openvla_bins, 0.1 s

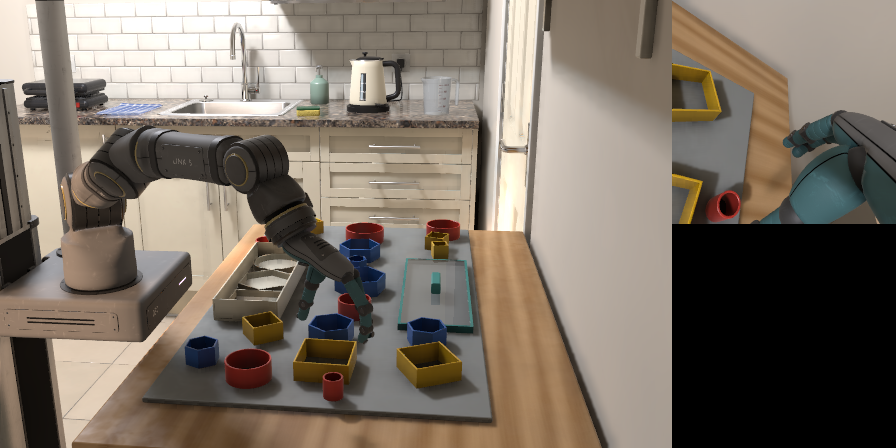R -3 120 916, 1 96 28, 81 16 -57, 81, tips 13 -9 104, 18 88 105, 3 89 105. Base. Camera 487, -1 -96 -28

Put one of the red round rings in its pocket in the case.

128 132 128 128 128 128 201 128 128 128 128 126 128 128 128 128 128 128 128
